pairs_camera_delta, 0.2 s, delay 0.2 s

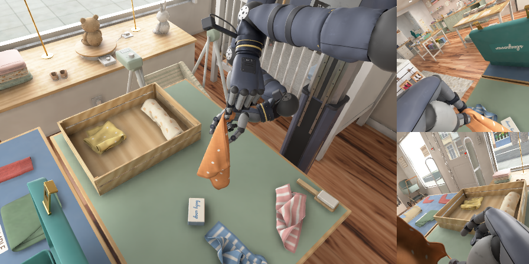R 67 11 841, -60 79 -11, -77 -54 36, 27, tips 15 18 124, 15 76 125, 6 44 74, -10 40 66, -21 39 60. L 72 -45 655, -21 79 58, -1 -59 81, 0, tips 12 -41 125, 17 -52 126, 6 -45 63, -10 -43 56, -22 -42 51. Base. Camera 1604, 3 -69 -72

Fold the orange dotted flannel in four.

R: position x=+4 y=+6 z=-1 rotation rx=-1.3 ry=+1.8 rz=+1.9 grip=+1 thumb thumb_x=+0 thumb_y=-1 thumb_z=+0 index index_x=+0 index_y=+1 index_z=+0 middle middle_x=+0 middle_y=+0 middle_z=+0 ring ring_x=+0 ring_y=+0 ring_z=-1 little little_x=+1 little_y=+0 little_z=-1 | L: position x=-2 y=-2 z=+1 rotation rx=+0.1 ry=-2.4 rz=-2.3 thumb thumb_x=+5 thumb_y=-21 thumb_z=-8 index index_x=+3 index_y=+21 index_z=-9 middle middle_x=+0 middle_y=+1 middle_z=+1 ring ring_x=+0 ring_y=+0 ring_z=+0 little little_x=+1 little_y=+0 little_z=+0 | base forward=+0 left=+0 turn_left=+0.0
